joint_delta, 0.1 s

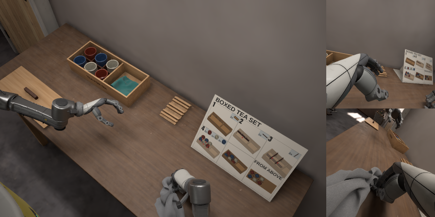R joints 85 68 -129 94 1 23 69, 597 -286 19, 1 2 -100, 33 94 2, 4, tips 18 44 131, 24 62 134, 7 67 134, -12 65 131. L joints 42 63 -65 123 -4 -33 137, 612 95 177, 21 -81 -55, -98 -15 -15, 55, tips 13 -15 134, 25 -86 136, 6 -86 136, -11 -87 131. Torso joints 699. Base. Camera 224 -554 1300, 41 38 -83, 66 -75 -2

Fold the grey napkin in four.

R500498500501500498501497t499503500i500498499m500498499r500498500 L500500500500500500500501t500500500i500500500r500500500 B500500500
